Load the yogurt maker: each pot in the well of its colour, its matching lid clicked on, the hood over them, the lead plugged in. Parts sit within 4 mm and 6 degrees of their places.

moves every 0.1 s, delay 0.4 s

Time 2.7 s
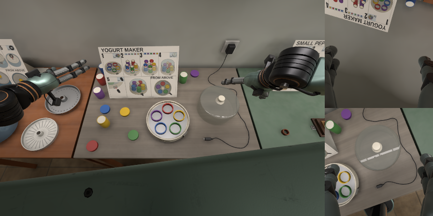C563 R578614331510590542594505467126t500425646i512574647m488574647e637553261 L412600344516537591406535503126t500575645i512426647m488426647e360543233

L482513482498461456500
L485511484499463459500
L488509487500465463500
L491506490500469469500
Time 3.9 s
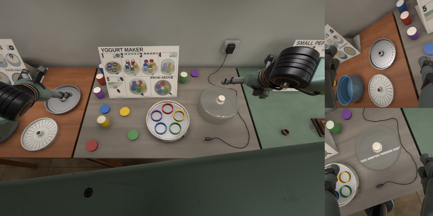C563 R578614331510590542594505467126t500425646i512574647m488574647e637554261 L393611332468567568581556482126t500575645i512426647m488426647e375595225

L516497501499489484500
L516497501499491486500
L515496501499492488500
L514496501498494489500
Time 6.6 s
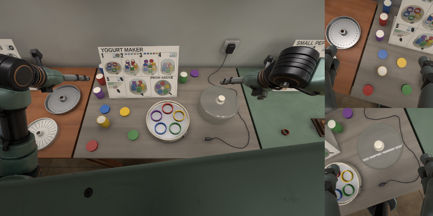C563 R577614331508591541594508465126t500425646i512574647m488574647e637555261 L410608334488584553598500522126t500575645i512426647m488426647e399615250

R476502494494506518500e499510498
R473500494493508520500e499511497
R470498494492509522500e498512497
R468494495491510524500e499514497
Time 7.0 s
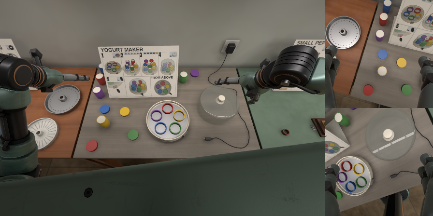C563 R569617329493593536588523458126t500425646i512574647m488574647e637557260 L410608334488584553598500522126t500575645i512426647m488426647e399615250

R467491497490511526500e498515497
R466486499489513528500
R465481501488514530500
R467476503487515531500
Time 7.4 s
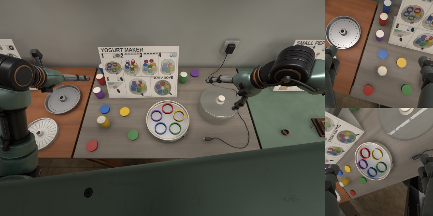C563 R557617327468591528572542445126t500425646i512574647m488574647e637561260 L410608334488584553598500522126t500575645i512426647m488426647e399615249

R469472507486516533500
R473467511484517534500
R477463515483517535500
R483459520481518537500
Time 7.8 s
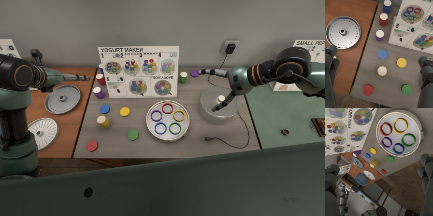C563 R542610327438575523539555426126t500425646i512574647m488574647e635568258 L410608334488584553598500522126t500575645i512426647m488426647e399615249

R491458524479519538500
R499458529477519539500
R508460533476519540500
R516464536475519541500
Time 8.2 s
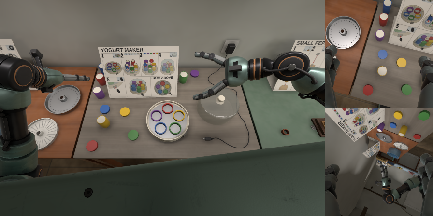C563 R530595333414543527492542409126t500425646i512574647m488574647e633575257 L410608334488584553598500522126t500575645i512426647m488426647e399615249

R525470539473519542500
R532476540473519542500
R536483539473518542500
R537490536473516541500
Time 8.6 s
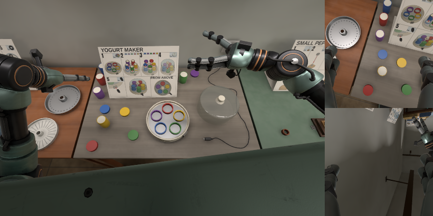C563 R531577347411504544455493411126t500425646i512574647m488574647e630584256 L410608334488584553598500522126t500575645i512426647m488426647e400615249

R535495531474513540500
R531497526475511539500
R524499520477509535500
R518502516477507533500
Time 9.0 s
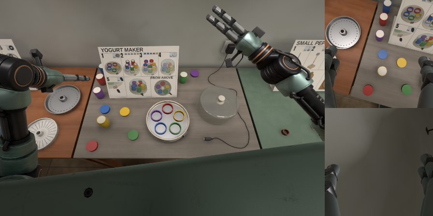C563 R545568365432478570458433438126t500425646i512574647m488574647e625593256 L410608334488584553598500522126t500575645i512426647m488426647e399615249

R511505511477505531500
R504508508476503529500
R498511505475500528500
R493515502475499527500
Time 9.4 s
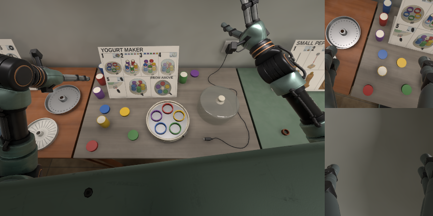C563 R558567377457477587498404473126t500425646i512574647m488574647e620599257 L410608334488584553598500522126t500575645i512426647m488426647e399615249

R490520500473499525500
R489524500472499523500
R493526501473501518500
R497528502474503514500
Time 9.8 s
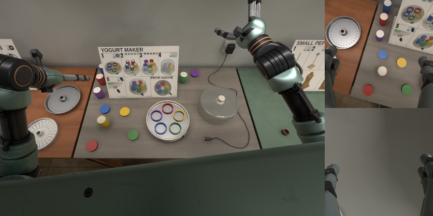C563 R560572381466493594539408508126t500425646i512574647m488574647e616603260 L410608334488584553598500522126t500575645i512426647m488426647e400615249

R501527502476504509500
R503527502478505507500
R504526501479506506500
R503525500480506505500
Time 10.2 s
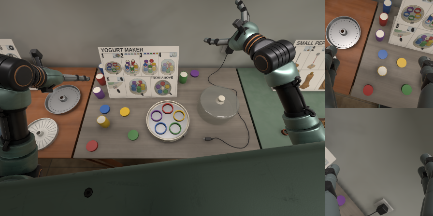C563 R556584382465520592565435539126t500425646i512574647m488574647e610607264 L410608334488584553598500522126t500575645i512426647m488426647e400615249

R502522497481505504500
R500520495482505504500
R498518493483504503500
R497516493484503503500
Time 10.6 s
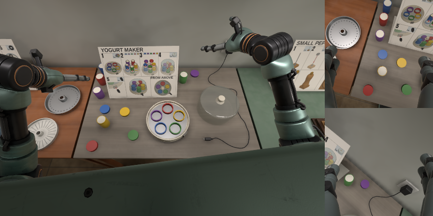C563 R557596382468545583574457551126t500425646i512574647m488574647e604610270 L410608334488584553598500522126t500575645i512426647m488426647e400615249

R496513492485503503500
R496511491486502502500
R496509491487502502500
R496508491488501502500
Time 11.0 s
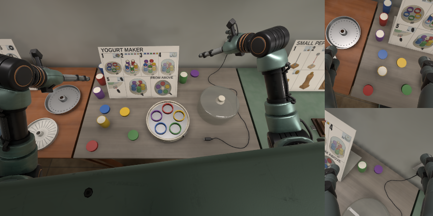C563 R557606380470564571580475555126t500425646i512574647m488574647e597612275 L410608334488584553598500522126t500575645i512426647m488426647e400615249

R496506491490501501500
R496504492492501501500
R496503493493501501500
R498502495495500501500
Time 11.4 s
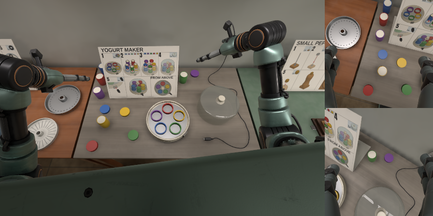C563 R555611377470576558582490556126t500425646i512574647m488574647e592613280 L410608334488584553598500522126t500575645i512426647m488426647e400615249

R498501496496500500500
R499501496497500500500
hold
hold
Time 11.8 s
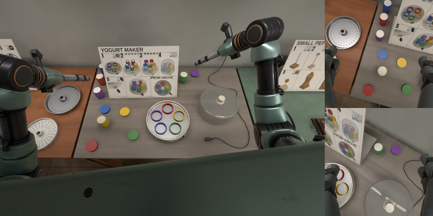C563 R554613374469581549583498556126t500425646i512574647m488574647e589613283 L410608334488584553598500522126t500575645i512426647m488426647e400615249

hold
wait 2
R500498498
hold
R501498498
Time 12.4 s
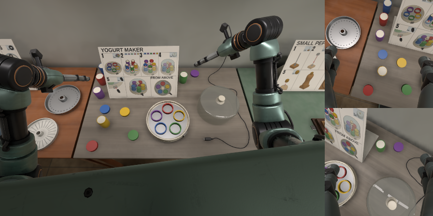C563 R553614373469583546583500556126t500425646i512574647m488574647e588613284 L410608334488584553598500522126t500575645i512426647m488426647e399615249

hold
hold
hold
R500502499 L500502499
R500507499e498508501 L500507499e500508501
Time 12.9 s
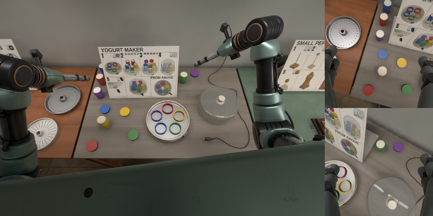C563 R553614373469583547583500556126t500425646i512574647m488574647e588613284 L410608334488584553598500522126t500575645i512426647m488426647e400615249

R500514499e498516502 L500514498e499516502
R500520499e498522502 L499521498e500522502
R500524499e498523499 L500525499e501523499
R500527499e498524498 L500527499e502524497
R500523498e498522499 L500522499e502522500
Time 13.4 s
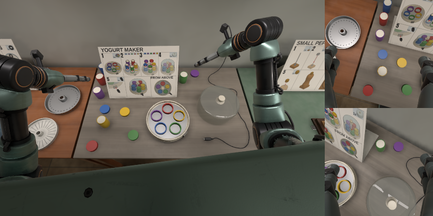C563 R553614373469583547583500556126t500425646i512574647m488574647e588613283 L410609334488584553598500522126t500575645i512426647m488426647e400616249

R500520498e499521501 L500519498e501521502
R500521499e499522501 L500521498e501522501
R500521499e499521501 L500521499e501522501
R500519499e499520501 L500520499e501521502
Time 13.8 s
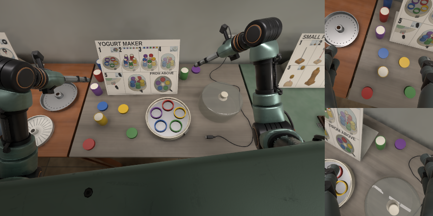C563 R553615373469583546583500556126t500425646i512574647m488574647e588614283 L410610334488584553598500522126t500575645i512426647m488426647e400617248

R501519499e499520501 L500519499e501521502
R501519499e499521502 L500519499e501521502
R500520499e499521501 L500520499e501521502
R500519499e499521502 L500519499e500521502
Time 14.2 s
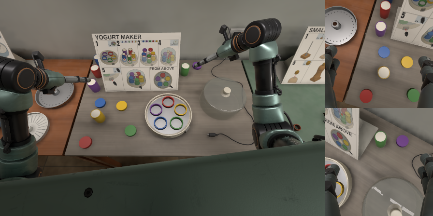C563 R553616373469583546583500556126t500425646i512574647m488574647e588613283 L410610334488584553598500522126t500575645i512426647m488426647e400616248

R500516498e499520504 L500516499e499520505
R500509499e499514504 L500509499e499514506
R500502499
hold
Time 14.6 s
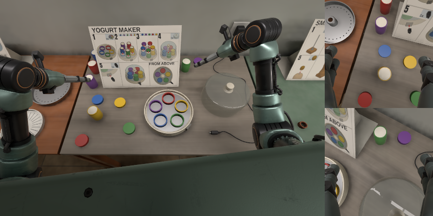C563 R553615373469583547583500556126t500425646i512574647m488574647e588613283 L410610334488584553598500522126t500575645i512426647m488426647e400616248

hold
hold
hold
R496504507500496500500t500507500i500494500m500494500 Lt500493500i500507500m500507500
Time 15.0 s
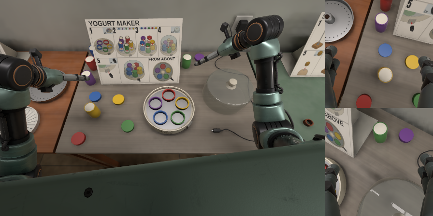C563 R553614373469583547583500556126t500425646i512574647m488574647e588613284 L410608334488584553598500522126t500575645i512426647m488426647e399615249

R491510517500491500500t500512500i500488500m500488500 Lt500488500i500512500m500512500
R485515527500486500500t500511500i500489500m500489500 Lt500488500i500512500m500512500
R481518533500483500500t500509499i500489499m500489499 Lt500490500i500511500m500511500
R479520536500482500500t500507500i500489500m500489500 Lt500493500i500511500m500511500
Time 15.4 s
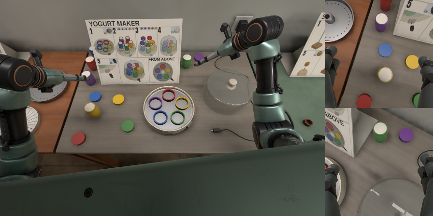C563 R553614373469583547583500556126t500425646i512574647m488574647e588613284 L410608334488584553598500522126t500575645i512426647m488426647e399615249

R479521536501482500500t500506500i500490500m500490500 Lt500495500i500510500m500510500
R481520534501483500500t500506500i500495500m500495500 L500499498t500495500i500504500m500504500
R483519531501484500500t500506500i500497500m500497500 Lt500494500i500503500m500503500
R487517525501486500500t500500501i500496500m500496500 Lt500499500i500504500m500504500
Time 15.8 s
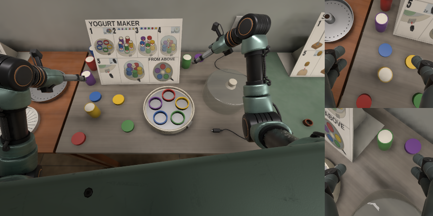C563 R547620383461583539571500570107t500437646i512561647m488561647e579611292 L410608334488584553598500522106t500562646i512439647m488439647e400615249

R490516518501489500500t500496500i500499500m500499500 Lt500504500i500500499m500500499
R495510509501494499500t500500499i500499500m500499500 Lt500500499i500501500m500501500
Rt500514500i500491500m500491500 Lt500486500i500509500m500509500
Rt500505500i500501500m500501500 Lt500497499i500501500m500501500
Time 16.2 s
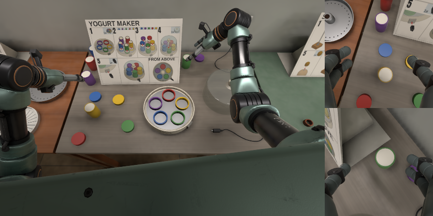C563 R540628396452583529553501585091t500444646i512552647m488552647e569602304 L410608334488584553598500522092t500556646i512447647m488447647e399615249

R501500498500500500500t500501500i500502500m500502500 Lt500499500i500499500m500499500
R501500499 Li500495500m500495500
hold
hold
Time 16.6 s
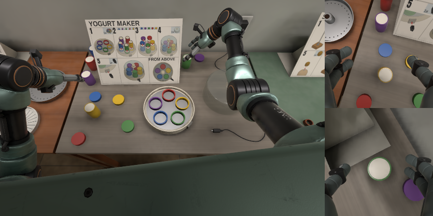C563 R536634403449583523541500591086t500447646i512549647m488549647e565595310 L410608334488584553598500522086t500553646i512450647m488450647e399615249

hold
hold
L501499499
L501499499
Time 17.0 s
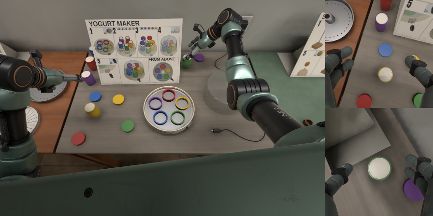C563 R536634403449583523541500591086t500448646i512550647m488550647e565595310 L410608334488584553598500522086t500552646i512450647m488450647e399615249

hold
hold
R500510498t500506500i500495500m500495500
R500521498t500512500i500489500m500489500
R500524498t500512500i500489500m500489500
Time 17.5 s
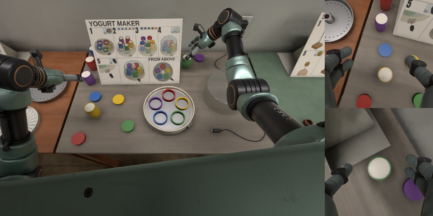C563 R536634403449583523541500591086t500448646i512551647m488551647e566595310 L411608334488584553598500522086t500553646i512449647m488449647e400616249

R500519499i500488500m500488500
R500511499t500504500i500488500m500488500
R500504499t500503500i500488500m500488500
Rt500511500i500495500m500495500
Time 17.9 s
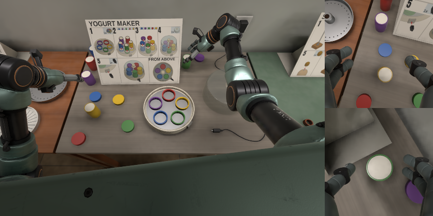C563 R536640403449583523541500591073t500455646i512545647m488545647e565595310 L411608334488584553598500522086t500553646i512449647m488449647e400616249

Rt500507500
Rt500503499i500498499m500497499
Rt500507498i500492498m500491498
Rt500514495i500487496m500485496
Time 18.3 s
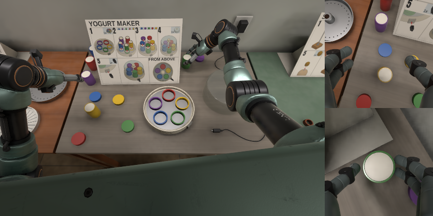C563 R536644403449583523541500591055t500461646i512533647m488533647e565596310 L411608334488584553598500522086t500553646i512449647m488449647e400616249

Rt500516496i500487497
R501497498t500519495i500485497m500483496
R502490496
R503480494
R505470488500498500500
R507461482500497500500i500487497
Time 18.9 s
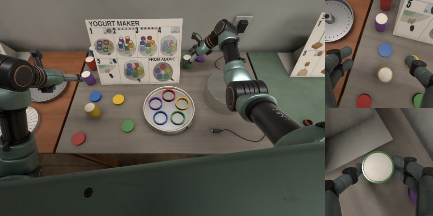C563 R536645403449583523541500591044t500467645i512527646m488529646e565596310 L411608334488584553598500522086t500553646i512449647m488449647e400616249

R509458478500496501500
R510457476500495501500t500517496i500488497m500485497
R511457476500495500500m500486497
R510461478500496500500t500516496
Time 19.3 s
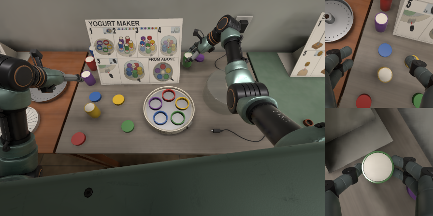C563 R537639401449583523541500591043t500467645i512527646m488529646e567598308 L411608334488584553598500522086t500553646i512449647m488449647e400615249

R507471483499497500500
R505479487
R502488493
Rt500515497i500489497m500487497
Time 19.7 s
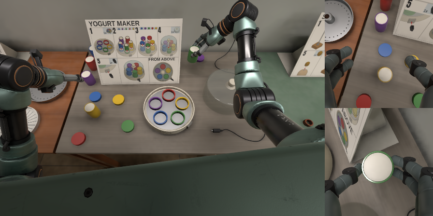C563 R540622392448583520535499594044t500467645i512527646m488529646e572600305 L411608334488584553598500522086t500553646i512449647m488449647e400615249

hold
hold
hold
B497504494
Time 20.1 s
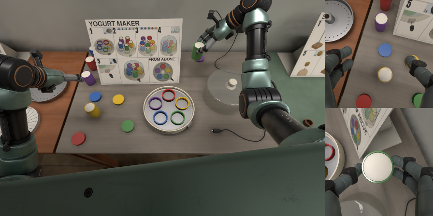C563 R543611386447583518532500595044t500467645i512527646m488529647e576599305 L411608334488584553598500522086t500553646i512449647m488449647e400616249

B492511484
B487520471
B482528460
B477537450
B473543442
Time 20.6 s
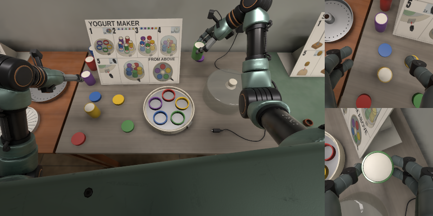C563 R543611386447583518532500595044t500467645i512527646m488528647e575599305 L410608334488584553598500522086t500553646i512449647m488449647e399615249

B470548433
B468552426
B467555422
B466558420
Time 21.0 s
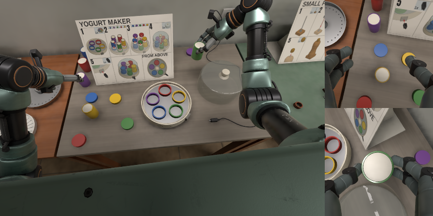C563 R543611386447583518532500595044t500467645i512527646m488528647e575599304 L410608333488584553598501522086t500553646i512449647m488449647e399615248

B466558420
B466557421
B468554425
B470551429
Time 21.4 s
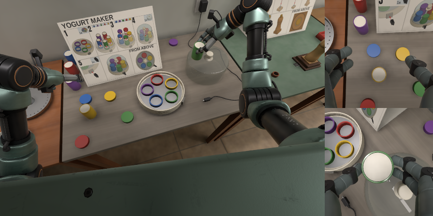C563 R543611386447583518532500595044t500467645i512527646m488529647e575599301 L410608334488584553598500522086t500553646i512449647m488449647e398616250

B473544438
B476537447
B480531456
B485524465
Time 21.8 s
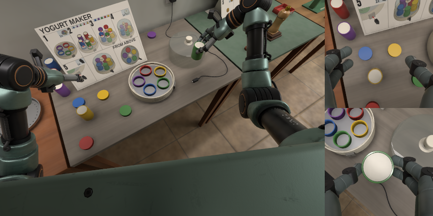C563 R543611386447583518532500595044t500467645i512527646m488528647e576599305 L410608334488584553598500522086t500553646i512449647m488449647e400616250

B490516477
B495507489
hold
hold
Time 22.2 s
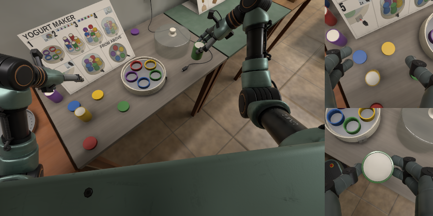C563 R543611386447583518532500595044t500467645i512527646m488528647e576599306 L411609334488584553598500522086t500553646i512449647m488449647e400616250

hold
hold
hold
hold
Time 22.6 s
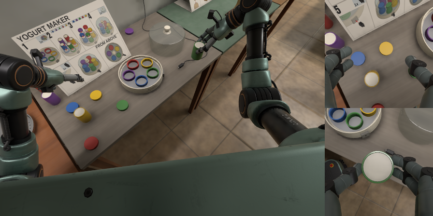C563 R543611386447583518532500595044t500467645i512527646m488528647e576599306 L411609334488584553598500522086t500553646i512449647m488449647e401616250

hold
hold
hold
hold
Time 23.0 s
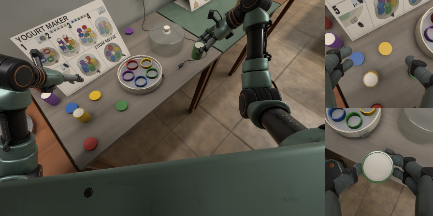C563 R543611386447583518532500595044t500467645i512527646m488528647e576599305 L411608334488584553598500522086t500553646i512449647m488449647e400615249

R491500497
R481501496500499500500
R469504494500497500500
R461505493500497500500
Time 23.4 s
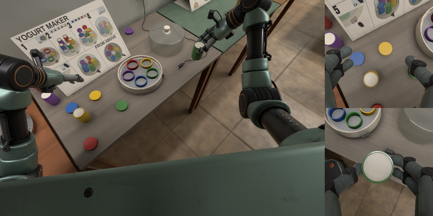C563 R543611386447583518532500595044t500467645i512527646m488528647e576599305 L410608334488584553598500522086t500553646i512449647m488449647e400616249

R454507492500497500500
R453506493500497500500
R452506492500496500500
R451507492500496500500
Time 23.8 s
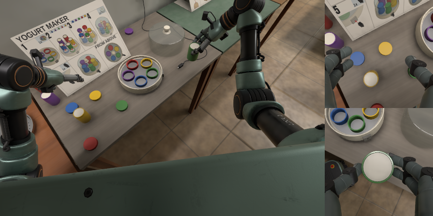C563 R536612385447583517530500595044t500467645i512527646m488528647e570601305 L410608334488584553598500522086t500553646i512449647m488449647e400616249

R452509492501497500500
R453510492501497500500
R457514492500497500500
R463517494500497501500
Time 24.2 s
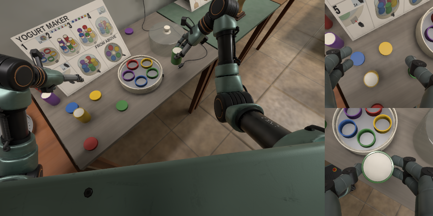C563 R516616382446583514526500597044t500467645i512526646m488528647e555603304 L411608334488584553598500522086t500553646i512449647m488449647e400616249

R477518496500498501500
R489515497500498500500
R497509498
hold
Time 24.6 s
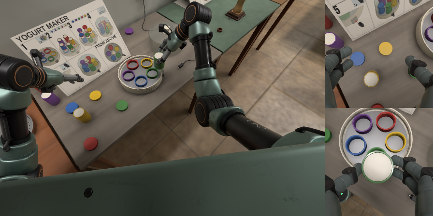C563 R496621380446583512521500598044t500467645i512526646m488528647e540603300 L411608334488584553598500522086t500553646i512449647m488449647e400616249

hold
hold
hold
R501500502
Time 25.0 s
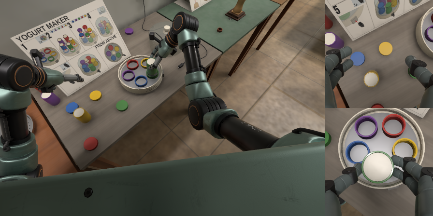C563 R489628379446583510518500598044t500467645i512526646m488528647e536604298 L411608334488584553598500522086t500553646i512449647m488449647e400616249

R500502505
R500503504
R501505501
R501509499
R501512498
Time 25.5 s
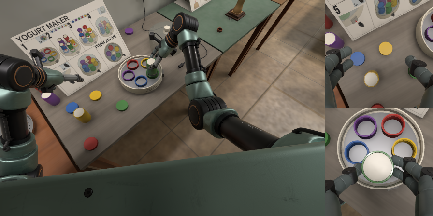C563 R489628379446583510518500598044t500467645i512526646m488528647e536604299 L411608334488584553598500522086t500553646i512449647m488449647e400616249

R501512499
R501510499
R501505499
hold
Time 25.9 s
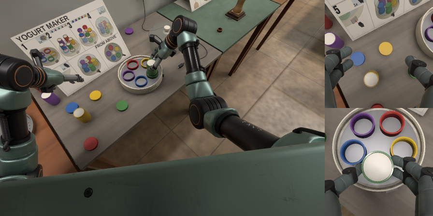C563 R489631380446583510518500598044t500467645i512526646m488528647e536603299 L411608334488584553598500522086t500553646i512449647m488449647e400616249

hold
Rt500507499i500494499m500494499 L491503500
Rt500499500i500499500m500499500 L480507503
Rt500499500i500502500m500502500 L467512505499500500500
R501499499t500498500i500503500m500503500 L459516506
